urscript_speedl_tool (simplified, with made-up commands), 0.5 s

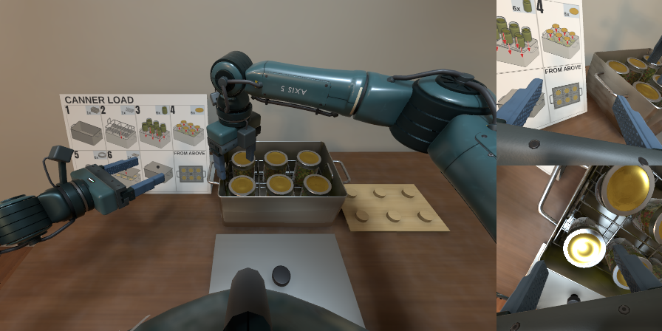R -28 337 365, -1 100 -1, 71 2 71, 81. L -239 337 345, 55 26 80, 82 0 -57, 88. Base. Head 0 43. Camera 520, 0 68 73, 100 0 0

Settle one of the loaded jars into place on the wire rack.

right: speedl(in_tool([-0.014, 0.009, 0.052, 0.00, 0.00, 0.00]), a=5)
right: rq_move(67)
left: speedl(in_tool([0.000, 0.000, 0.000, 0.00, 0.00, 0.00]), a=5)
left: rq_move(52)
set_base([0.000, 0.000, 0.000])
set_head([0.00, 0.00])
